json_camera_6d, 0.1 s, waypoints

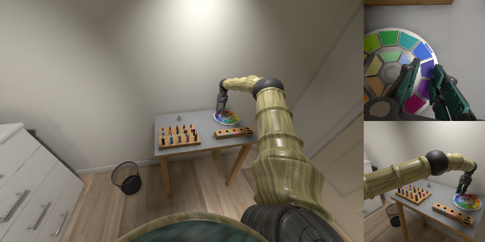R 330 -80 1058, -9 95 29, -97 -15 18, 27. Camera 668, 0 -78 -62
{"arm": {"position": [0.330, -0.080, 1.058], "rotation": [-0.212, 0.264, -0.941, -0.973, -0.148, 0.177], "gripper": 0.027}}

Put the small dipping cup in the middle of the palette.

{"arm": {"position": [0.223, -0.075, 1.019], "rotation": [0.241, 0.259, -0.935, -0.965, 0.162, -0.204], "gripper": 0.046}}
